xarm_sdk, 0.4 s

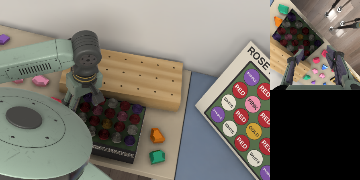R 474 102 194, 1 0 -100, -92 39 -1, 70. Base. Camera -137 -300 1261, 56 23 -79, 54 -83 13
arm.set_servo_cartesian([474.1, 102.0, 193.7, -179.7, 0.1, -113.2])
arm.set_gripper_position(497)
base.move(0.0, 0.0, 0.0)

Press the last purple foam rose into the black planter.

arm.set_servo_cartesian([503.4, 100.0, 231.9, -179.7, 0.1, -113.2])
arm.set_gripper_position(707)
base.move(-0.1, 0.1, 0.0)
